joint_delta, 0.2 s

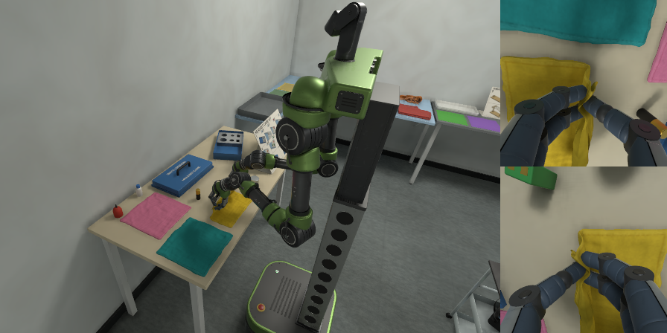R joints -26 -15 114 -28 -52 -145, 456 -102 82, 23 -1 -97, -97 3 -23, 0, tips 0 -7 145, 12 6 146, -12 4 147. L joints -26 -15 113 -27 -51 -146, 459 97 83, 24 1 -97, 97 0 24, 0, tips 0 8 144, 12 -5 146, -12 -3 146. Torso joints 699. Base. Camera -72 979 1014, 32 -77 -56, -91 -42 6

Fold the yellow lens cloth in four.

R464455500416546590500t500528482i500478488m500476486 L473453503435554575501t500472483i500522488m500523487 B500500500
